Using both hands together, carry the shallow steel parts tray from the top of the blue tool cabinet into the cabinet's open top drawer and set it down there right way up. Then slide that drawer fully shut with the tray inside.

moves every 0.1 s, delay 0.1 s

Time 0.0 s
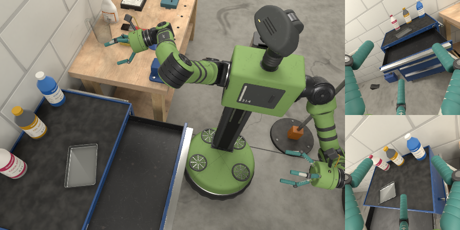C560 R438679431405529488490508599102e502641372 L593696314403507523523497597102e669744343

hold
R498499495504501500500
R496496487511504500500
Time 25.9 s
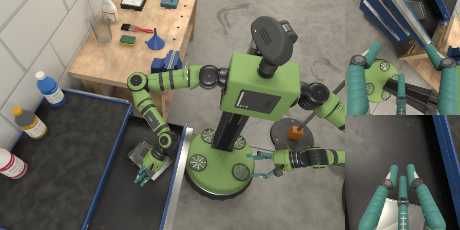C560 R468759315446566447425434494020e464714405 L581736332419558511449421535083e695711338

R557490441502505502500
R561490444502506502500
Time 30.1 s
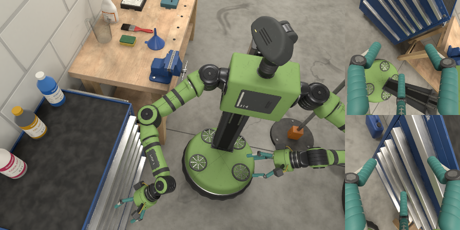C560 R456763292429565472432427506102e476719375 L581736332419557512449421535083e695712338

R518481496
R509490498
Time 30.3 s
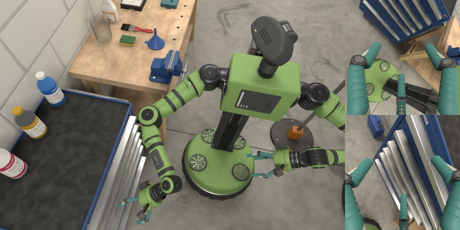C560 R459759291429564472432427506102e477718373 L581736332419557512449421535083e695712338

hold
hold
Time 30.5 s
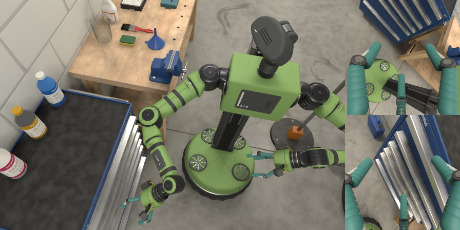C560 R460759291429565473432427506102e477718373 L581736332419557512449421535083e695712338

hold
hold
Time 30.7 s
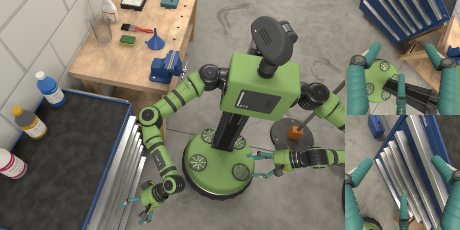C560 R460759291429565473432427506102e477718373 L581736332419557512449421535083e695712338

hold
hold
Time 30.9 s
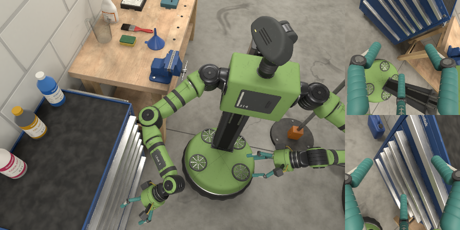C560 R460758291429565473432427506102e477718373 L581736332419557512449421535083e695712338

hold
hold
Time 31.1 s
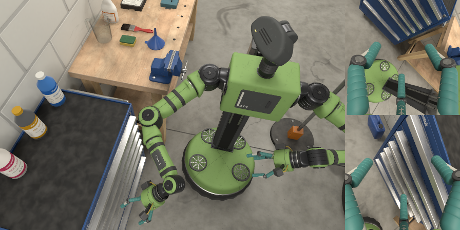C560 R460758291429565473432427506102e477718373 L581736332419557512449421535083e695712338

hold
hold
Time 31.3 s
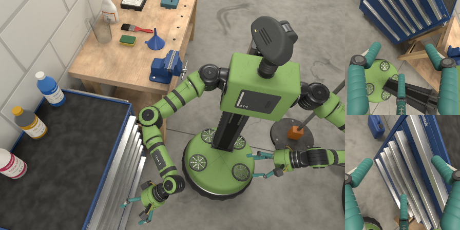C560 R460758291429565473432427506102e477718373 L581736332419557512449421535083e695712338

done
